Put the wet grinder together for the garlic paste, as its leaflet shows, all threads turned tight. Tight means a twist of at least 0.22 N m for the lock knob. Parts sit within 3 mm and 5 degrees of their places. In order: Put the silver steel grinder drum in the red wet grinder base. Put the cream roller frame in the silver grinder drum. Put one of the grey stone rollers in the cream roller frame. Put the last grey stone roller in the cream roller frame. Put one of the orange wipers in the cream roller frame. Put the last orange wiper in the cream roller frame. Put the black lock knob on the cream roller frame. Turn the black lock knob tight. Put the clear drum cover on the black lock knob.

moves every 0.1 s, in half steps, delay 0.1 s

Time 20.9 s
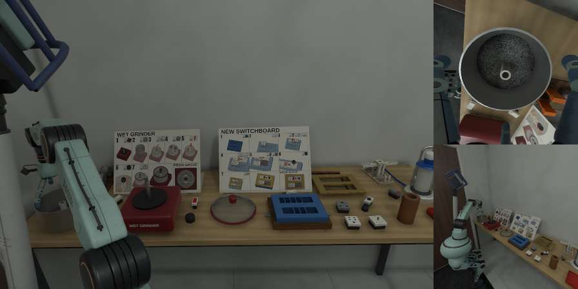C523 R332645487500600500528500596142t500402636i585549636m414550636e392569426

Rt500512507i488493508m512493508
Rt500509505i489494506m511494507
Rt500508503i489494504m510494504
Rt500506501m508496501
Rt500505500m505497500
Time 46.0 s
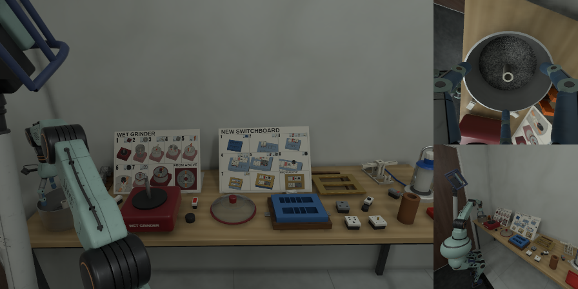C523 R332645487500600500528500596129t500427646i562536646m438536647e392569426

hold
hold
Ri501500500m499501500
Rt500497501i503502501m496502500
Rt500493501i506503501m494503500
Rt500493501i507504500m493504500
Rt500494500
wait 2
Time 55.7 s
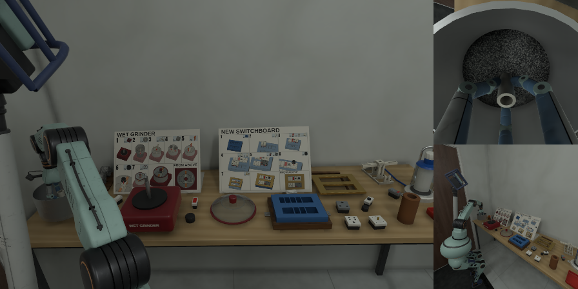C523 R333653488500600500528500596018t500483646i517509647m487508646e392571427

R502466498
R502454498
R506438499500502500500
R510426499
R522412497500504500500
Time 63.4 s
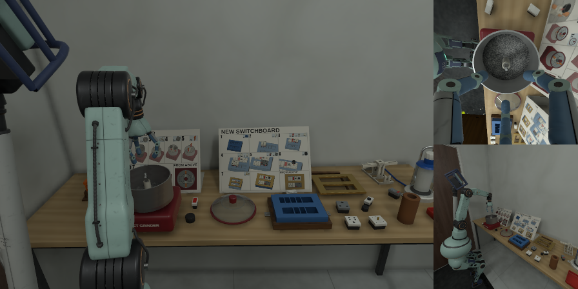C523 R426606481500600501540499591070t500457646i538521646m463521646e441530396

R498512500498414500500
R500516500500436500500
R500520500500460500500
R500516500500482500500
R500512500500494500500
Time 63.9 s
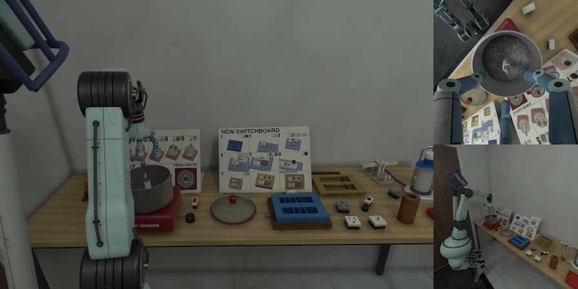C523 R426610481500600500473500596070t500457646i538521646m463521646e441531397

hold
hold
R500500500
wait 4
R500502502
hold
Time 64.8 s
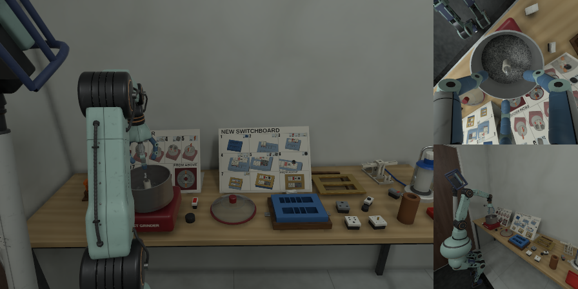C523 R426611481500600500470500595070t500457646i538521646m463521646e441531397

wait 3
B501499500
B502497499
R500500500 B503495499
B504492499
B505490498
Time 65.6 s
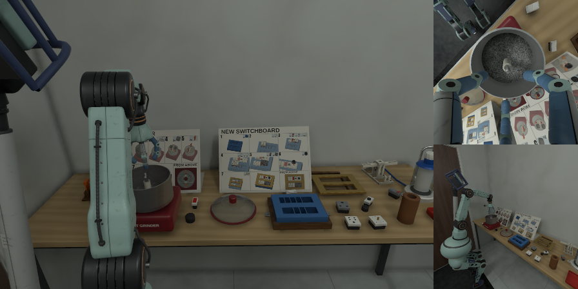C523 R427612481500600500470500595070t500457646i538521646m463521646e442531398

B506488498
B508486498
B509484497
B510482496
B511480496
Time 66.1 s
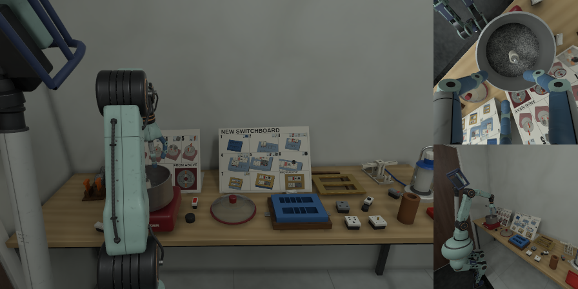C523 R436612483500600500471500596070t500457646i538521646m463521646e450531400

B512478496
B513477496
B514475496
B515473495
B516471494
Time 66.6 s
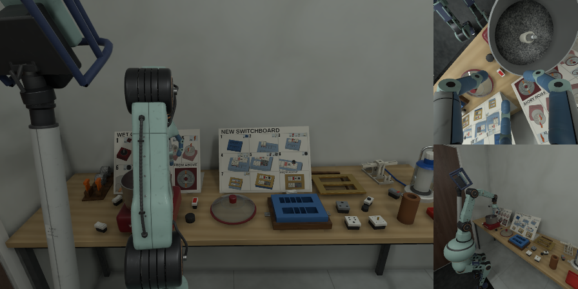C523 R451612487500600500473500596070t500457646i538521646m463521646e465531403

B517469494
B517468495
B517467494
B518466494
B520465494
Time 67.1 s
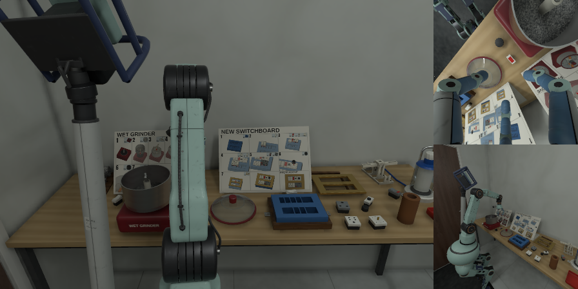C523 R473612491500600500475500597070t500457646i538521646m463521646e484531407

B520464493
B520463493
B521461493
B521461493
B521461493
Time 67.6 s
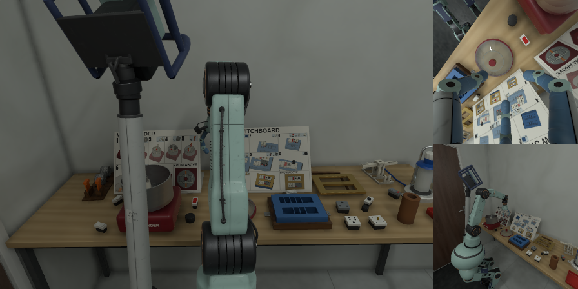C523 R499611495500600500477500597070t500457646i538521646m463521646e508531411

B522460493
B522461493
B522460492
B522460492
B521461493
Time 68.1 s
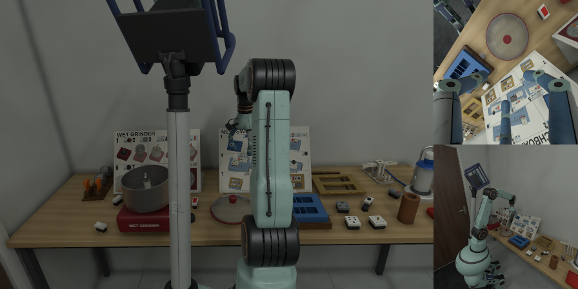C523 R527612499500600500480500598070t500457646i538521646m463521646e534531414

B521460493
B522460493
B522461493
B521462493
B520463493
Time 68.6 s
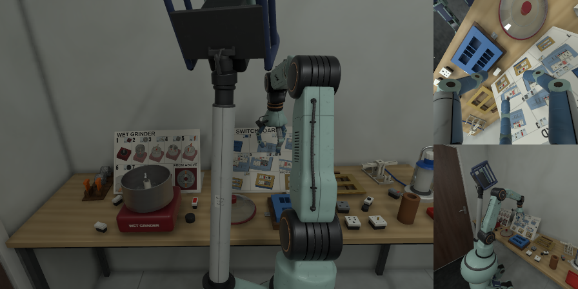C523 R555612502500600500483500598070t500457646i538521646m463521646e559531417

B520464494
B519464494
B519465494
B518466493
B517469494
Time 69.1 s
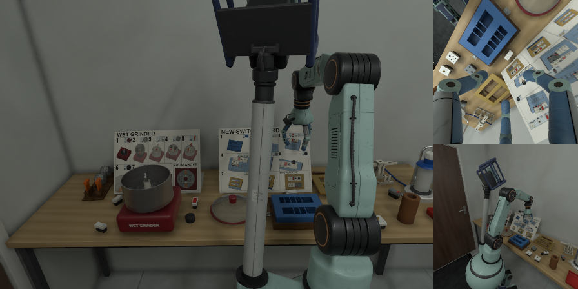C523 R580612504500600500485500599070t500457646i538521646m463521646e583531419

B517470494
B517470495
B516471495
B514474495
B513476495
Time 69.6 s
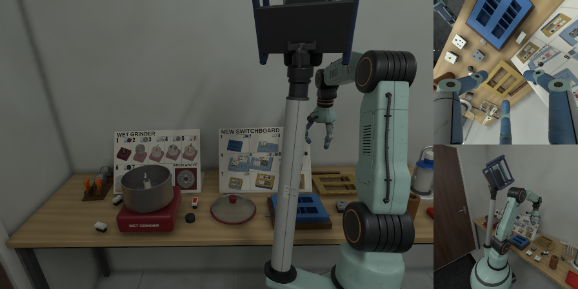C523 R602612505500600500487500599070t500457646i538521646m463521646e602531421

B512477496
B512479496
B511481497
B509483497
B508485497
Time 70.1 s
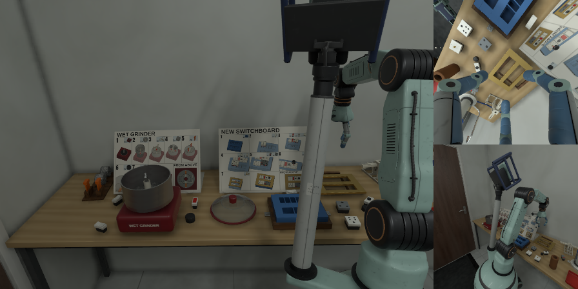C523 R618612506500600500489500599070t500457646i538521646m463521646e617531421

B507487498
B506489498
B505491498
B504493499
B502496500
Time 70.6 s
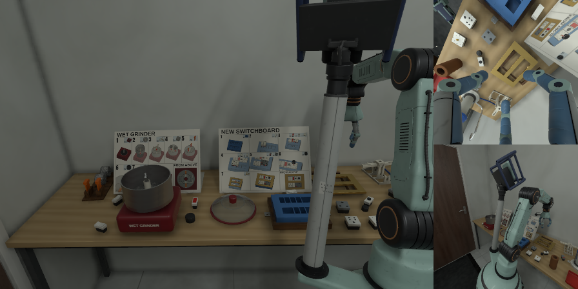C523 R627612506500600500490500599070t500457646i538521646m463521646e625531422

hold
hold
hold
hold
R504502501
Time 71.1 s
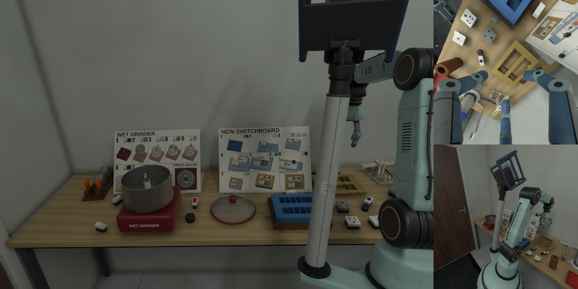C523 R627612506500600500490500599070t500457646i538521646m463521646e626531422

R511506505
R524514515
R542524525
R561536536
R579546544
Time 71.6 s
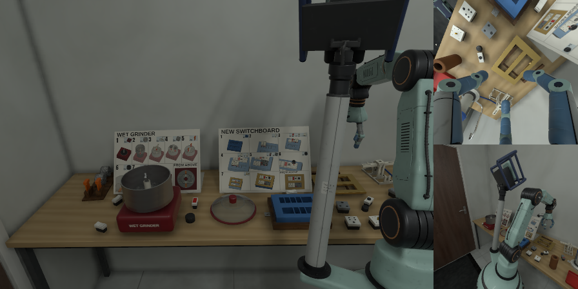C523 R633615509500600500490500599070t500457646i538521646m463521646e627533425

R588554551
R594556554
R596556553
R596556553502502500500
R594556554
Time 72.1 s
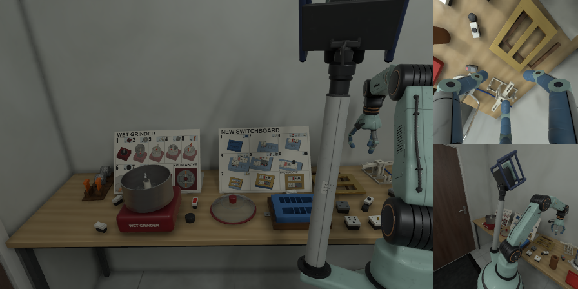C523 R657629523499600499490501599070t500457646i538521646m463521646e636545442

R592556554
R588554551
R581550545
R561544536
R537536523
